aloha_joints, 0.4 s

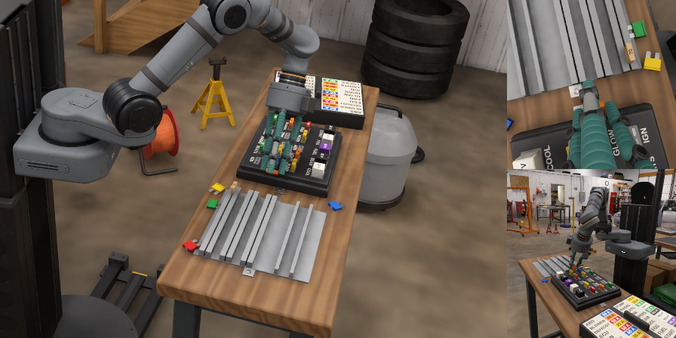R joints 18 -52 39 87 -49 92 85, 528 41 65, -9 -49 -87, -92 -29 25, 35. Torso joints 733. Base. Camera 499 -1274 927, -1 83 -55, 99 8 11
[0.314, -0.914, 0.673, 1.518, -0.853, 1.608, 1.491, 0.27, 0.733, 0.000, 0.000, 0.000]

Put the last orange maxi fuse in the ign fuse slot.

[0.260, -0.879, 0.666, 1.467, -0.869, 1.677, 1.451, 0.25, 0.733, 0.000, 0.000, 0.000]
